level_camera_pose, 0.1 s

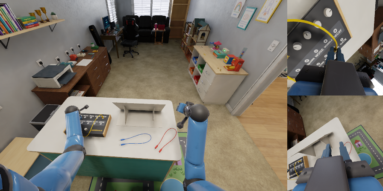R 233 523 450, 2 71 71, 92 26 -29, 30. L -536 760 564, -30 86 42, -52 -51 68, 11. Base. Camera 887, 0 67 74, 100 0 0
R558631362502571571592526471030 L366690391470586542448449568011 B500500500

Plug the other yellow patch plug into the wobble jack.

R558631362502571571592527471030 L366689391465585540461448576000
